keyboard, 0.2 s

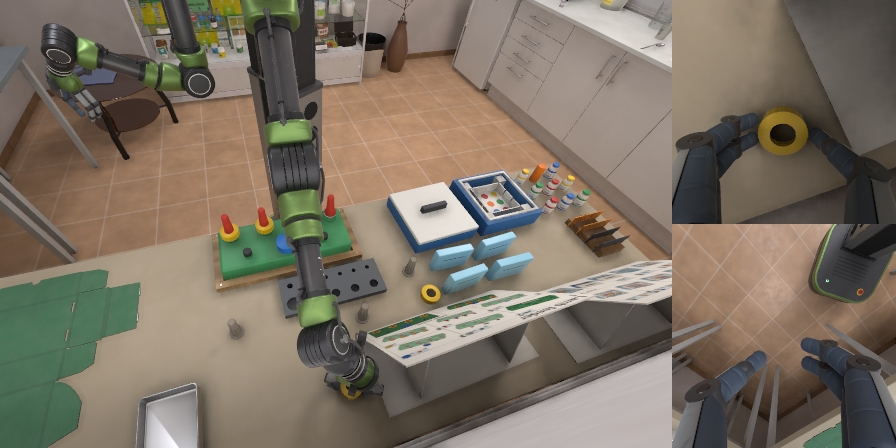R -788 601 922, 0 100 0, 93 0 -36, 37, tips 0 -28 146, 12 27 147, -12 26 147. L 68 794 164, 0 100 0, 96 0 -29, 54, tips 0 36 146, 12 -35 146, -12 -35 146. Base. Camera 814, 3 78 63, 100 -4 0

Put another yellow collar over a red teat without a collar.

L> x10 thumb 0 -4 0 index 0 4 0 middle 0 4 0
